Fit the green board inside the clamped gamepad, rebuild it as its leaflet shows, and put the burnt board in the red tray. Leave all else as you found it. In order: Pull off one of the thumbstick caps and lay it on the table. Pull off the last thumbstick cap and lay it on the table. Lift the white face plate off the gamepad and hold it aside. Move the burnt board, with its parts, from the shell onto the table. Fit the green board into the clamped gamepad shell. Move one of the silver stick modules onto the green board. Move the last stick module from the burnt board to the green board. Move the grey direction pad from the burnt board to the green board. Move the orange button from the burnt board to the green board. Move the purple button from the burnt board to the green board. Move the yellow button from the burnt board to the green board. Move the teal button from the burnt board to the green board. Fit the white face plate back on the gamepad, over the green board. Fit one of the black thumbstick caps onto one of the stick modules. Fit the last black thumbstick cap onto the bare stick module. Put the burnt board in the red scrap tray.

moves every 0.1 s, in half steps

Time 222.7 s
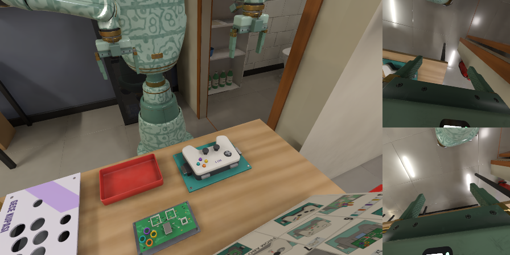C541 R431578417500600500592500539110e361507411 L550563427500600500592500539110e570521496

hold
B501500500
B505500500
R500500500 L500500500 B510500500
B515501500
B520501500
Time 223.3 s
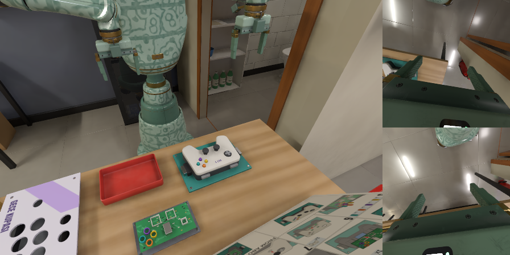C541 R432578415500600500592500539110e362507407 L551563425500600500592500539110e572521492

B523501500
B524501500
B524501500
B524501500
B523501500
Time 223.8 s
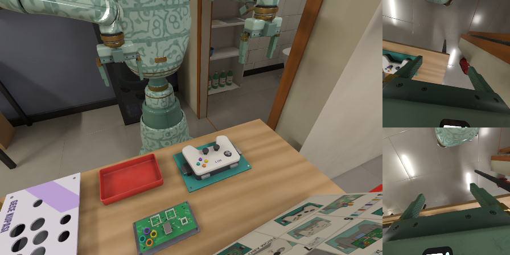C541 R438578402500600500592500539110e368507396 L557563413500600500592500539110e577521481

B520501500
B515501500
B511501500
hold
B502500500
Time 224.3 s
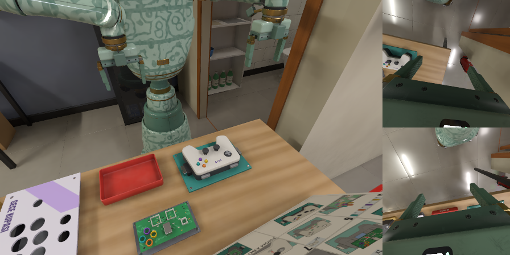C541 R441578396500600500592500539110e371507390 L560563406500600500592500539110e580521475

hold
B502500500
B503500500
B504500500
B505500500
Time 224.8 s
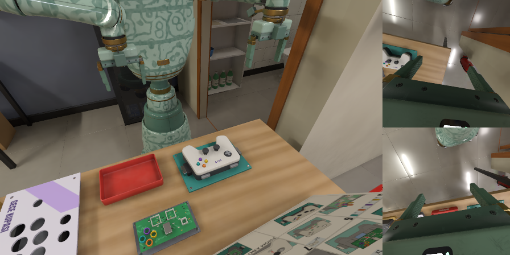C541 R441578395500600500592500539110e371507389 L560563405500600500592500539110e581521474

B506500500
B506500500
B507500500
B508501500
B509501500
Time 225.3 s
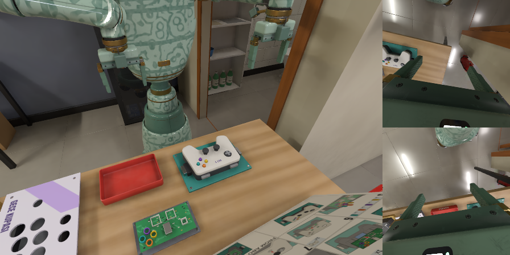C541 R443578392500600500592500539110e373507386 L562563402500600500592500539110e582521470

B509500500
B510500500
B510501500
B510501500
B511500500
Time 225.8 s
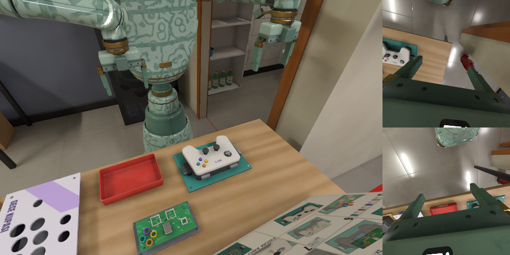C541 R445578387500600500592500539110e375507381 L564563398500600500592500539110e585521466

B511500500
L498498500 B511501500
B511501500
B512500500
B511500501
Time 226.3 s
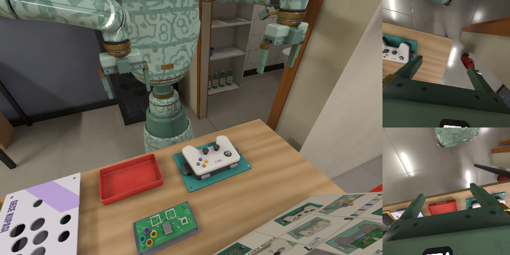C541 R448578382500600500592500539110e377507376 L567563392500600500592500539110e587521461

B511500500
B510501500
B510501500
R500498502 B510500500
B510500500
